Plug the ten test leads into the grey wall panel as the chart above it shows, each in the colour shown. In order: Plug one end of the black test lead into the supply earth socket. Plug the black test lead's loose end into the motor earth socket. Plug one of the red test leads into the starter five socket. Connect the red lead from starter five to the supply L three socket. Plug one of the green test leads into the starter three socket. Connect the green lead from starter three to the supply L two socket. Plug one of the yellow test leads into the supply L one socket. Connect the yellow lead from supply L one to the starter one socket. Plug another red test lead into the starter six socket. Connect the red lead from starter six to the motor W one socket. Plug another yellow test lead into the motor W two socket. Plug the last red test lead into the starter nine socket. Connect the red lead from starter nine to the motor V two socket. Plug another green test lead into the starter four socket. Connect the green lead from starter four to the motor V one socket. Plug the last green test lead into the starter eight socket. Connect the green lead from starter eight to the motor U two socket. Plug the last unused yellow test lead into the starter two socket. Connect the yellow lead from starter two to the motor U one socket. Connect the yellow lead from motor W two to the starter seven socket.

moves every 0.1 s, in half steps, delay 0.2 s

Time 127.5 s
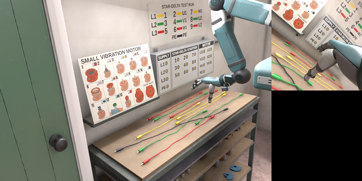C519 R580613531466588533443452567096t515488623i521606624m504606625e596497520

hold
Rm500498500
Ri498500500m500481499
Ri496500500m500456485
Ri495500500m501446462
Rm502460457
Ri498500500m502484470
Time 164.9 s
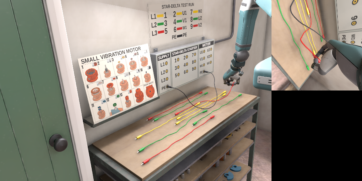C519 R641621581551583524422533553000t518536606i518557608m506545563e641482532

R415468470488452484500
R414468474490452485500
R413468478490452485500
R410468479492452485500
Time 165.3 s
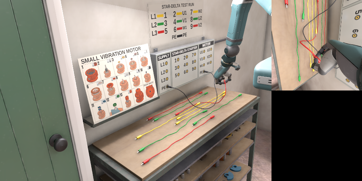C519 R626615576551579533414545525000t518536606i519557608m506545563e631475524

R407468483492452485500
R407468485492452485500
R404468486492452485500
R404468488492452485500
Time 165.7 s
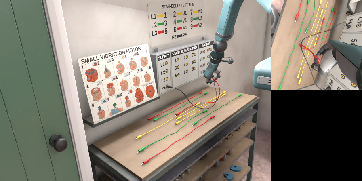C519 R607608573545577546417554491000t518536606i519557608m506545563e623472517

R400468493491452487500
R400472501493456488500
R405482521494466490500
R417494539497478495500
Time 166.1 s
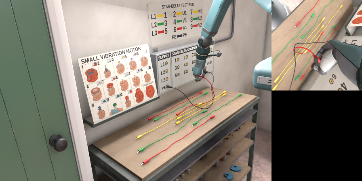C519 R587601571535576555432561460000t518536606i519557608m506545563e614472513

R438502545499488498500
R458506540
R473504530
R482504520
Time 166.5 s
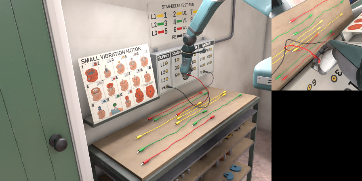C519 R571600579529576558441562449000t518536606i519557608m506545563e608480516

R491502510t500509496i502489493
R497500503t500505498i502492495
Rt499503499i501493496
hold
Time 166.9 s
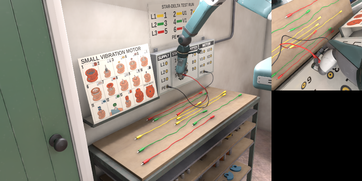C519 R568601583529576558441562449000t518536606i518557608m506545563e607482518

hold
R499500502t500505498i501494496
R497502510
R495504517502500501500
